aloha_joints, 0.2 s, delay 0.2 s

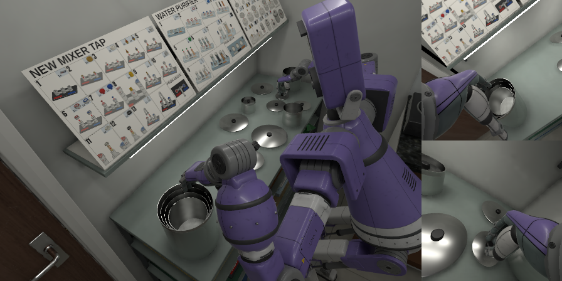R joints 112 85 -97 83 -100 36 -162, 522 -551 24, 4 -1 -100, 97 -22 4, 12, tips 15 32 124, 24 58 125, 6 59 125, -10 40 66. L joints 6 75 84 126 97 -111 23, 304 408 301, 0 0 -100, -100 0 0, 96, tips 15 12 123, 21 -106 124, 4 -106 125, -13 -107 122. Torso joints 363. Base. Camera -6 701 847, 52 -55 -65, -79 -60 -11
[0.101, 1.307, 1.468, 2.206, 1.693, -1.936, 0.401, 1.00, 0.015, 0.012, 0.123, 0.021, -0.106, 0.124, 0.004, -0.106, 0.125, -0.013, -0.107, 0.122, 1.959, 1.480, -1.696, 1.442, -1.750, 0.624, -2.833, 0.12, 0.015, 0.032, 0.124, 0.024, 0.058, 0.125, 0.006, 0.059, 0.125, -0.010, 0.040, 0.066, 0.363, 0.000, 0.000, 0.000]

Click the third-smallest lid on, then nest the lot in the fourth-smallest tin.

[0.101, 1.307, 1.468, 2.206, 1.693, -1.936, 0.401, 1.00, 0.015, 0.012, 0.123, 0.021, -0.106, 0.124, 0.004, -0.106, 0.125, -0.013, -0.107, 0.122, 1.973, 1.486, -1.679, 1.454, -1.753, 0.654, -2.834, 0.00, 0.017, 0.046, 0.120, 0.023, 0.052, 0.124, 0.006, 0.052, 0.122, -0.010, 0.040, 0.060, 0.363, 0.000, 0.000, 0.000]
